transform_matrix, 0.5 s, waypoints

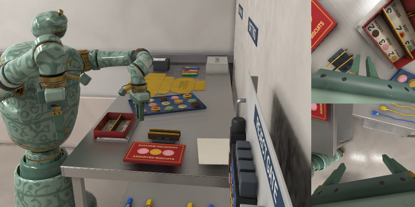R 641 -438 269, 0 1 -100, 71 -70 -1, 110. L 562 82 85, 0 0 -100, -83 56 0, 18. Base. Camera 1315 -1041 651, -48 80 -35, 86 50 -3
right matrix: 0.701 0.713 0.000 0.641 0.713 -0.701 0.008 -0.438 0.006 -0.005 -1.000 0.269; gripper: 0.110
left matrix: -0.562 -0.827 -0.005 0.562 -0.827 0.562 -0.003 0.082 0.005 0.003 -1.000 0.085; gripper: 0.018
base: 0.000 0.000 0.000

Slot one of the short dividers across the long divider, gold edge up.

right matrix: 0.701 0.713 0.000 0.641 0.713 -0.701 0.008 -0.437 0.006 -0.006 -1.000 0.269
left matrix: -0.939 -0.345 0.004 0.651 -0.345 0.939 -0.003 0.097 -0.003 -0.004 -1.000 0.084
